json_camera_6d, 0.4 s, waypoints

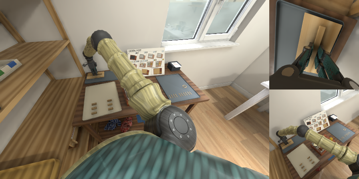R -458 -186 1039, 0 70 71, -20 -70 69, 16. Head -56 46. Camera 652, 0 -70 -72
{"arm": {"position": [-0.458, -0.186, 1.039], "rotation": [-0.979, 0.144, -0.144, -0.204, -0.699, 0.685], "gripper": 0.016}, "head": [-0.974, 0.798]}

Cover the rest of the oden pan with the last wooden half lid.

{"arm": {"position": [-0.442, -0.238, 0.969], "rotation": [-0.993, 0.089, -0.082, -0.121, -0.710, 0.694], "gripper": 0.008}, "head": [-0.972, 0.798]}
